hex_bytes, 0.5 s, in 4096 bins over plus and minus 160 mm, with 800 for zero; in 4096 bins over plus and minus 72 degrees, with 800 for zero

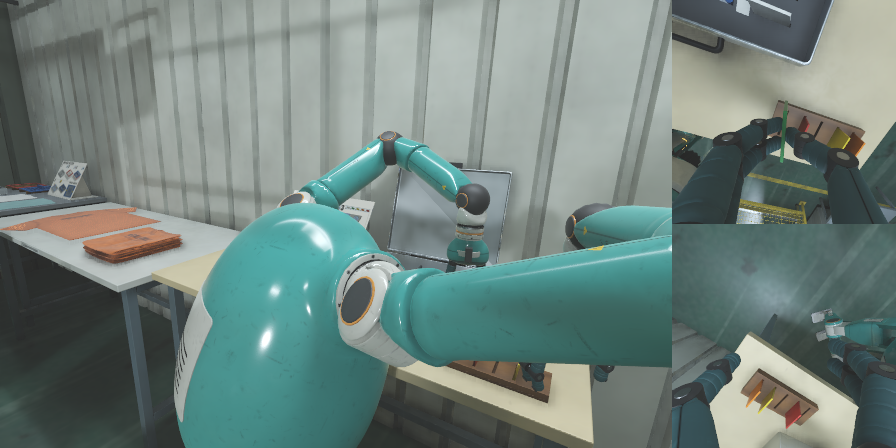R 364 358 478, -1 100 0, -99 -1 -11, 96, tips 0 -57 146, 12 56 147, -12 56 147. L 305 373 770, 0 100 -4, 95 -1 -30, 0, tips 0 8 145, 12 -7 147, -12 -8 146. Base. Camera 511, 0 25 97, 100 -1 0

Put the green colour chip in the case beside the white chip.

8008008008008008003C4800800800800800800800800800CB27CE7CF7D47A33F5FFF800800800800800800800800800800800800
